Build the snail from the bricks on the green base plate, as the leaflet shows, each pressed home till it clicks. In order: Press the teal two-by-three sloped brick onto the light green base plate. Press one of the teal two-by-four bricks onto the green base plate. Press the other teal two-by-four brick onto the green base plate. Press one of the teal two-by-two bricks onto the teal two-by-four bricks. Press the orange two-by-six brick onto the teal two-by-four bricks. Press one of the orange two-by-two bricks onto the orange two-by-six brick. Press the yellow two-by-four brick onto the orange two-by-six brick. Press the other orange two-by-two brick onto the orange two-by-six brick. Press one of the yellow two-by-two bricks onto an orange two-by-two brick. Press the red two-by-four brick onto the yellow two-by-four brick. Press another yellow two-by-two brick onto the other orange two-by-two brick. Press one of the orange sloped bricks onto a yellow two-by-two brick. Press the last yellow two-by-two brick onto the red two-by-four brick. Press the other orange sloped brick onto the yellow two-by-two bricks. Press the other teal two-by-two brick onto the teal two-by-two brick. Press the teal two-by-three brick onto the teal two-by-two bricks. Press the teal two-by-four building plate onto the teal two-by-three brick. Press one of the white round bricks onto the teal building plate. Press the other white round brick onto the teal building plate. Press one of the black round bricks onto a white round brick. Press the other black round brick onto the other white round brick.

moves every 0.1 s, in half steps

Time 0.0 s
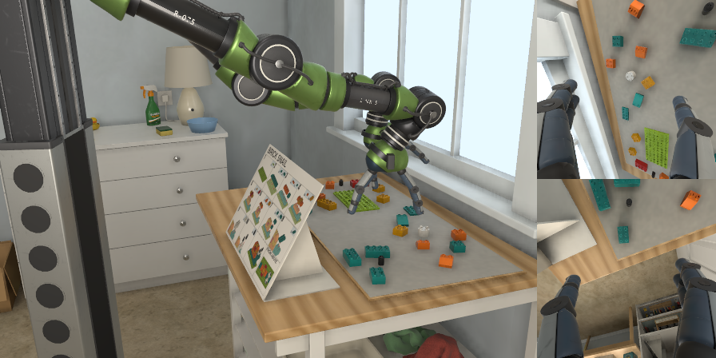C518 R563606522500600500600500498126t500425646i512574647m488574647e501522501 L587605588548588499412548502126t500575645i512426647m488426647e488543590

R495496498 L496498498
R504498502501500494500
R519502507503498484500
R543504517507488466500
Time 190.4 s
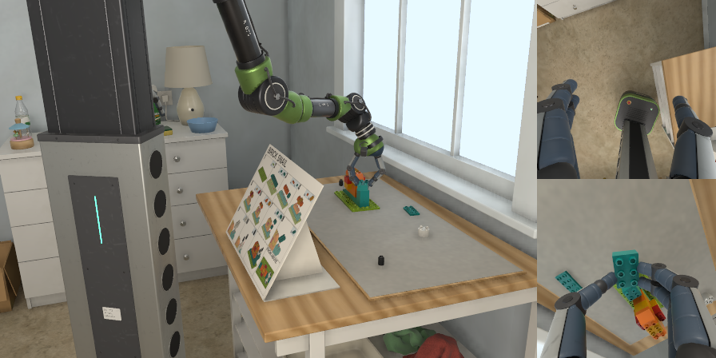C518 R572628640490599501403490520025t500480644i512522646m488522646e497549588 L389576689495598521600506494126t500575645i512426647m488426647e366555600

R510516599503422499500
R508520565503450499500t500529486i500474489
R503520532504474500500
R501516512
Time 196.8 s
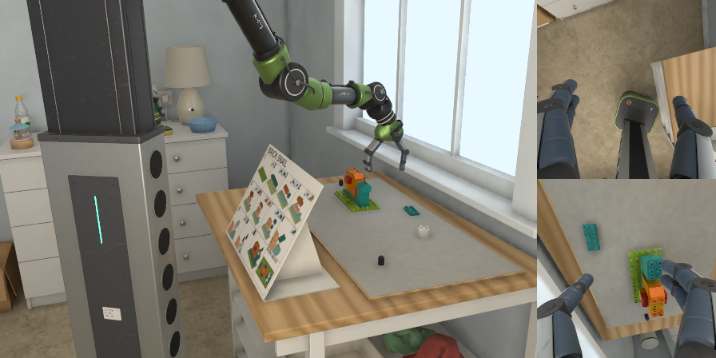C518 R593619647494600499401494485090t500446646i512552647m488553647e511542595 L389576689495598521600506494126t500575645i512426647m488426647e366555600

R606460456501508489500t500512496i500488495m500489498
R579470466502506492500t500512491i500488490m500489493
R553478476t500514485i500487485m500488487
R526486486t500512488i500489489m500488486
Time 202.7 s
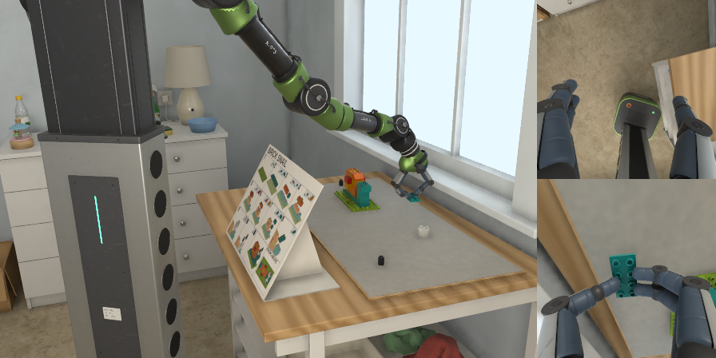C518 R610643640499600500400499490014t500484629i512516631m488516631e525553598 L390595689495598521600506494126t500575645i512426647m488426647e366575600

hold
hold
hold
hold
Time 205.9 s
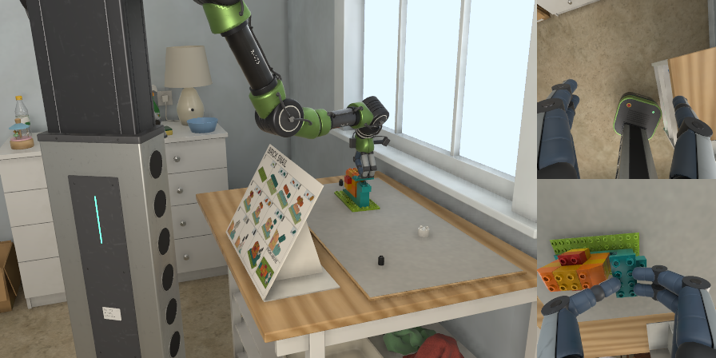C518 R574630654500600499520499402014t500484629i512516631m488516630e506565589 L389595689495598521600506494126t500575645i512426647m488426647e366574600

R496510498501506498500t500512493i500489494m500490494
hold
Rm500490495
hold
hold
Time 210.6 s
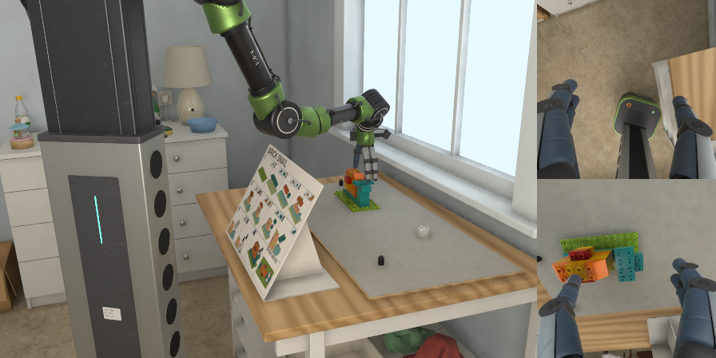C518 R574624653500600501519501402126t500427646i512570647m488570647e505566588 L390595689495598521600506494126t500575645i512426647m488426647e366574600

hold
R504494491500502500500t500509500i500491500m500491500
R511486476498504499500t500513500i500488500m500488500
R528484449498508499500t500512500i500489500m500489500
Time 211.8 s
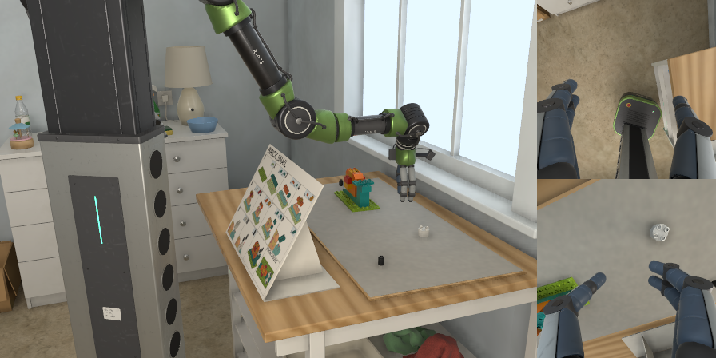C518 R597631614499600494499494400059t500462646i512539647m488538647e514564578 L390595689495598521600506494126t500575645i512426647m488426647e366574600

R561550385494516499500t500504500i500497500m500497500
R549546408494514499500t500515497i500489498m500488498
R534538434t500503499i500498499m500498499
R519528463496506498500t500513497i500489498m500489498
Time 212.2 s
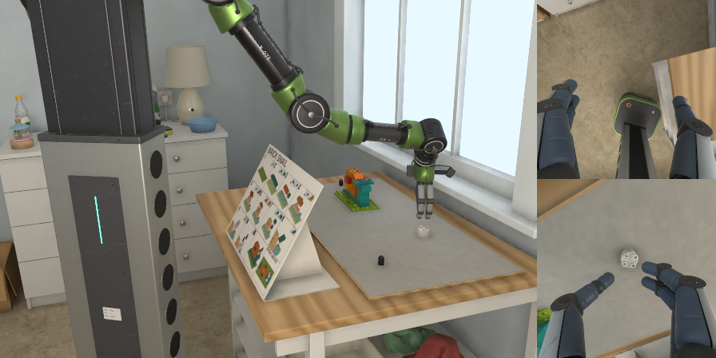C518 R606639598498600491490491401037t500475644i512529646m488528646e523559574 L390594689495598521600506494126t500575645i512426647m488426647e366574600

R507524481t500495502i500500501m500501501
R501516494t500495502i500501501
R499510497
Rt500497500
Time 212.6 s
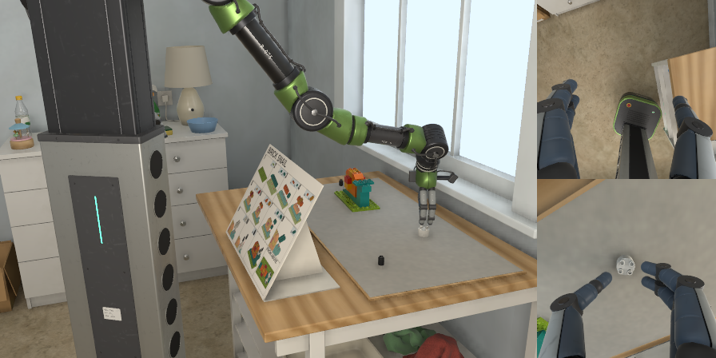C518 R608643595499600490489490401040t500471646i512528647m488528647e525558573 L390595689495598521600506494126t500575645i512426647m488426647e366574600

hold
hold
hold
R496520498
R497540497
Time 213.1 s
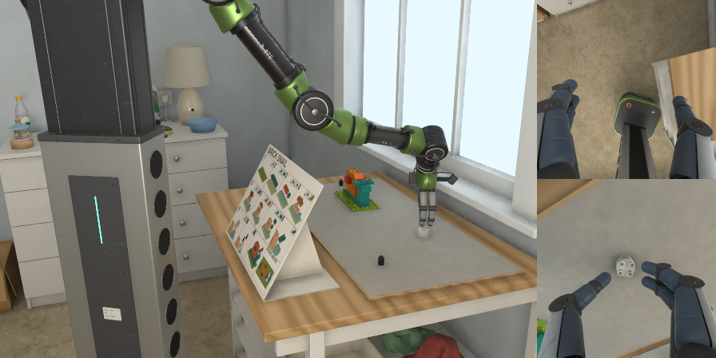C518 R608644595499600490489490401041t500470645i512528647m488528647e526557573 L390594689495598521600506494126t500575645i512426647m488426647e366574600

R497546497
R499538497t500504500i500496500m500496500
R496522498t500512500i500488500m500488500
R498510499t500512500
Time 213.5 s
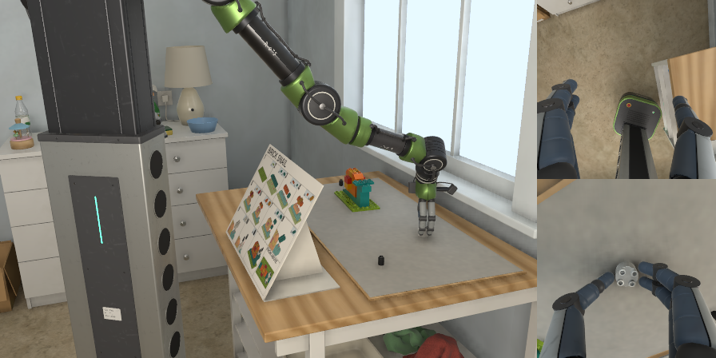C518 R608651595499600490489490401033t500474645i512524647m488524647e530554574 L390594689495598521600506494126t500575645i512426647m488426647e366574600

R496502498t500508497i500493498m500493498
Rt500518492i500485494m500485494
Rt500529485i500477490m500477490
Rt500530485i500476490m500476490
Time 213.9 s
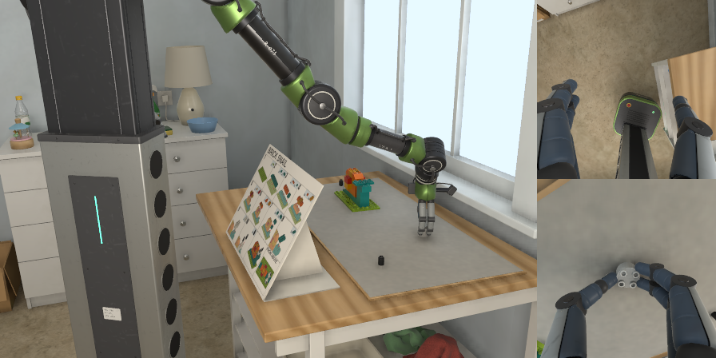C518 R608651595499600490489490401022t500481644i512520646m488520646e530554574 L390595689495598521600506494126t500575645i512426647m488426647e366574600

Rt500529485i500476490m500475490
R498496499i500475489m500475489
R498486499
R497474501
R489464510500498500500
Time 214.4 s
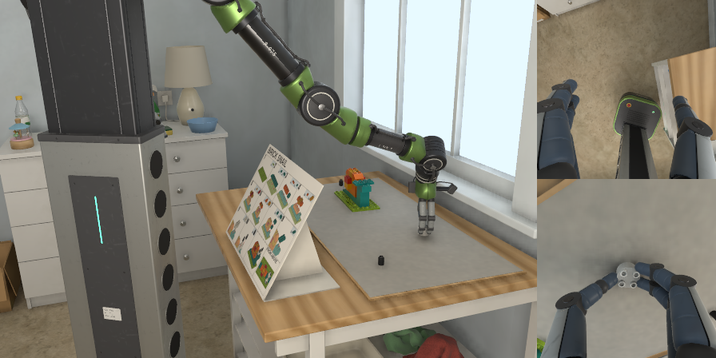C518 R608650595499600490489490401021t500481643i512520646m488520646e529555573 L390594689495598521600506494126t500575645i512426647m488426647e366574600

R479458528500494500500
R457448560500484500500
R439436591500474500500
R423430615500468500500
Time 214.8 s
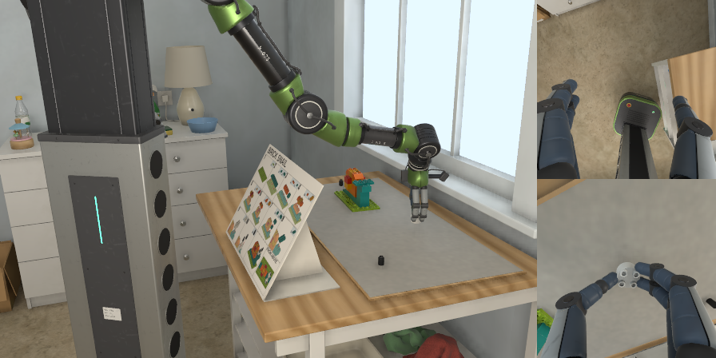C518 R602642603500600490496490401021t500481643i512519646m488520646e520561576 L390594689495598521600506494126t500575645i512426647m488426647e366574600

R417430625500466500500
R412432629502464501500
R411432631502464501500
R411432631501462503500
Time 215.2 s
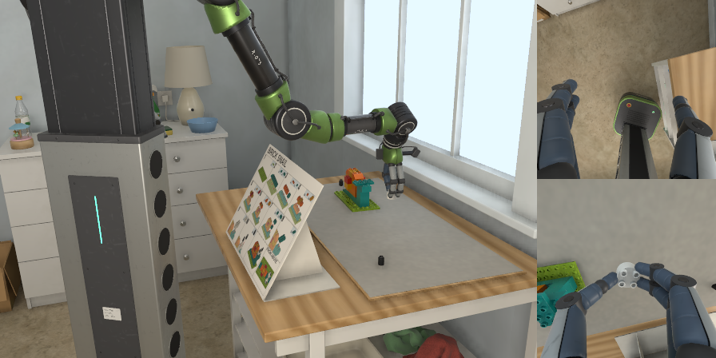C518 R590632622502600490514490401021t500481643i512519646m488520646e510565581 L390595690495598521600506494126t500575645i512426647m488426647e366574600

R411436631501464503500
R417456625499464502500
R424480613500468500500
R443504586502476501500
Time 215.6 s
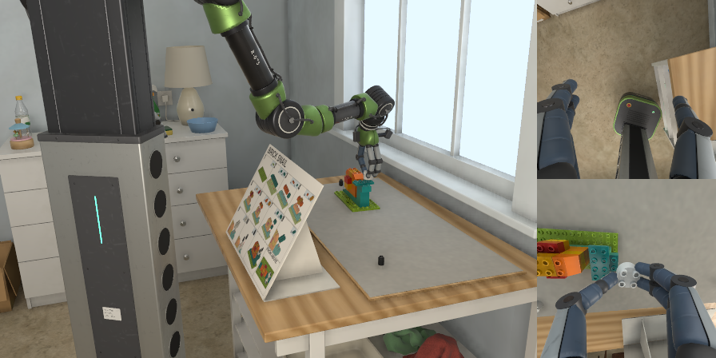C518 R575623646504599490536490407021t500481643i512519646m488520646e506565588 L390595689495598521600506494126t500575645i512426647m488426647e366574600

R461518557502484501500
R479522528
R491518511
hold
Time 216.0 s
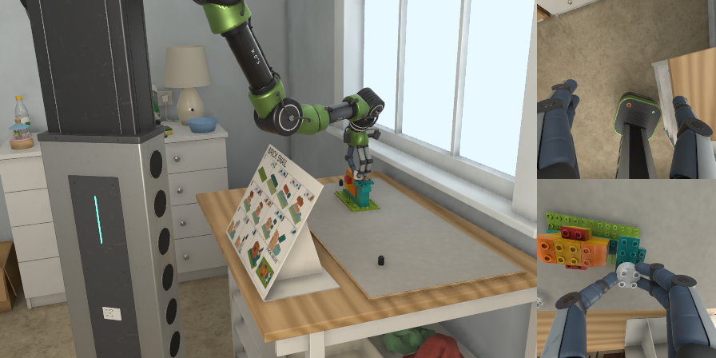C518 R570626653504600491543490410021t500481643i512519646m488520646e505565591 L390595689495598521600506494126t500575645i512426647m488426647e366574600

R498504499
hold
hold
hold
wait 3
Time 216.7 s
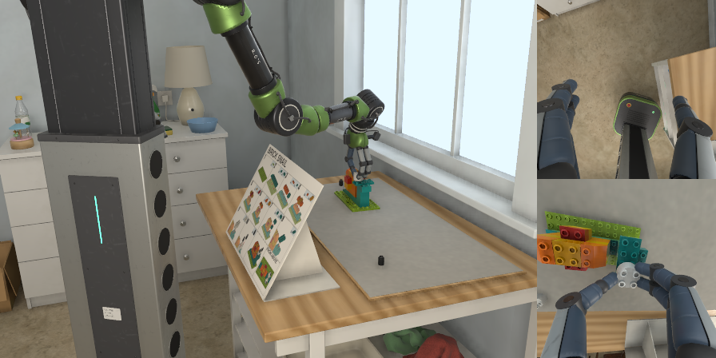C518 R570627653504600491543490410021t500481643i512519646m488520646e506565591 L390595689495598521600506494126t500575645i512426647m488426647e366574600

R500502500497498501500
R499504502495496502500
R500506500
R500506500
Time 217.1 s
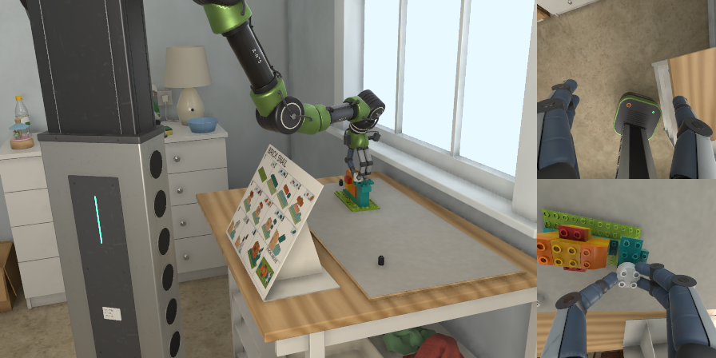C518 R570628654503599489544489411021t500481643i512519646m488520646e507564592 L390595689495598521600506494126t500575645i512426647m488426647e366574600

R499506497498498499500t500528487m500474489
hold
hold
R496502498
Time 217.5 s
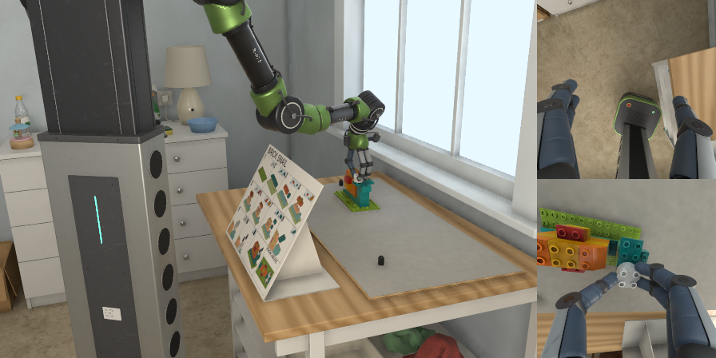C518 R570628654504599489545488412021t500481644i512519646m488519646e507564593 L389595689495598521600506494126t500575645i512426647m488426647e366574600

R496506498
R497510497
R495514496
R495518496
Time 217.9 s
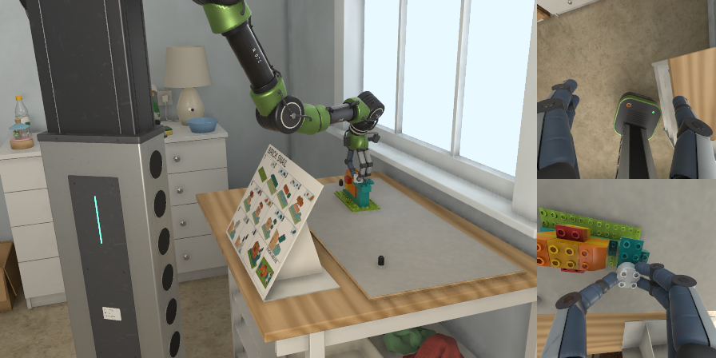C518 R570629654504599489545488411021t500481644i512519646m488519646e507564593 L389594689495598521600506494126t500575645i512426647m488426647e366574600

R495518496
R495514496
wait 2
R497506497t500514494i500487495m500486495
R499498497t500499500i500499500m500499500
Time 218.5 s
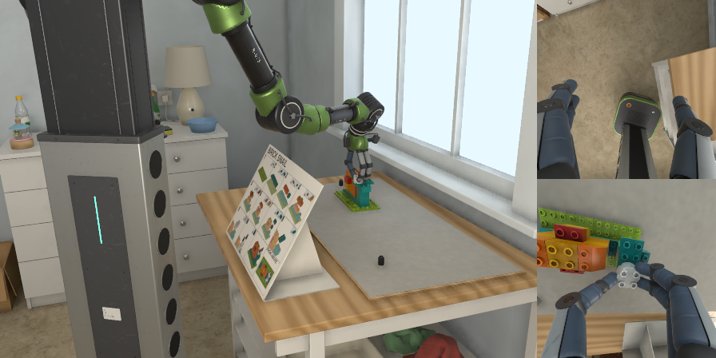C518 R570629654504599489545488411022t500480644i512520646m488520646e507564593 L389595689495598521600506494126t500575645i512426647m488426647e366574600

R500496500t500499500i500501500m500501500
R500492500t500498500i500502500m500502500
R498470499t500497500i500503500m500503500
R496446500502498501500t500500499i500500499m500500499
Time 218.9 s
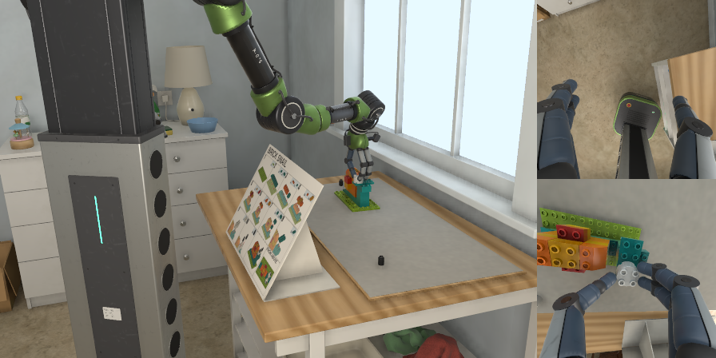C518 R570627654504599489545488412029t500477644i512523646m488523646e507564593 L390595690495598521600506494126t500575645i512426647m488426647e366574600

R486438511502486501500t500495501i500505500m500506500
R470450526500470500500t500494501
R441472557501436498500t500494502i500505501
R415496584502408501500i500503501
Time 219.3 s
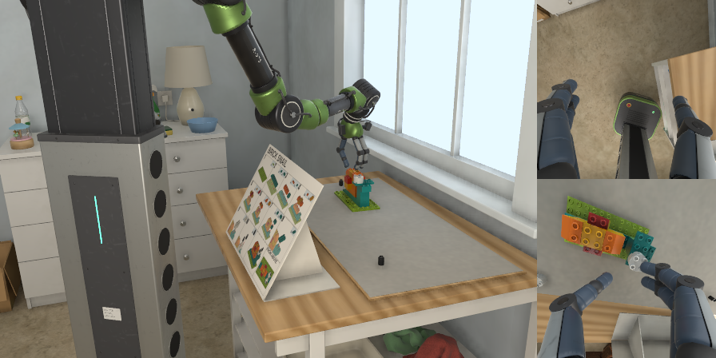C518 R564620660507599490564488424039t500471645i512527646m488528646e506563594 L390594689495598521600506494126t500575645i512426647m488426647e366574600

R397524605502388501500t500498501
R391546608504382502500
R396560602503386503500
R406560591503398503500
